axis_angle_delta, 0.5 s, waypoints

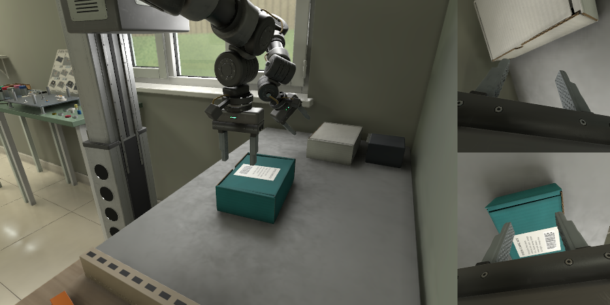R 429 -183 957, 0 1 -100, -100 6 0, 62. L 517 295 906, 53 45 -72, -55 -47 -69, 70. Base. Camera 625 -751 1224, -34 86 -39, 94 35 -3

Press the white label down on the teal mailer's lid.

right position: -0.6 -2.7 0.9; rotation: 0.65 0.67 0.35 0.1
left position: -1.5 -5.2 4.8; rotation: 0.85 0.08 0.52 0.4
base: 0.0 0.0 0.0
